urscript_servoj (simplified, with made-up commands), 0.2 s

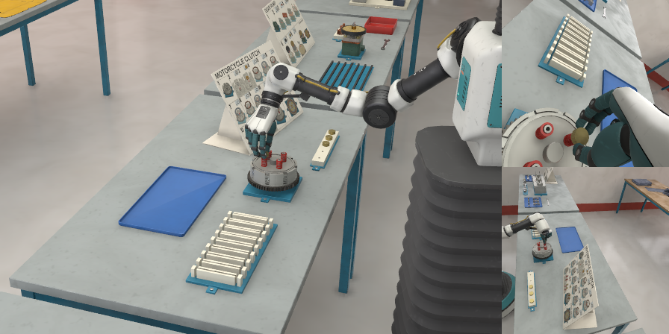R joints 35 22 73 52 -94 -62, 545 -303 130, -1 -1 -100, 46 89 -1, 18, tips 13 30 124, 24 63 125, 6 62 125, -10 40 65, -21 39 58. Torso joints 449. Base. Camera 481 1543 1054, 5 -88 -47, -100 -6 1
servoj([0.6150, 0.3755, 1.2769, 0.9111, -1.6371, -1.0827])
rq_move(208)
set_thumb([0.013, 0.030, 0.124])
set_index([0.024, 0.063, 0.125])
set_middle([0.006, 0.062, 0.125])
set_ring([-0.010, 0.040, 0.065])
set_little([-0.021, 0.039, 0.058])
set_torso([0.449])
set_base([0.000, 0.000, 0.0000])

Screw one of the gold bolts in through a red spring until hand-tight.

servoj([0.4388, 0.3519, 1.5386, 0.6943, -1.4339, -0.5597])
rq_move(250)
set_thumb([0.018, 0.053, 0.117])
set_index([0.022, 0.053, 0.121])
set_middle([0.006, 0.052, 0.120])
set_ring([-0.010, 0.040, 0.062])
set_little([-0.021, 0.039, 0.056])
set_base([0.000, 0.000, -0.0001])
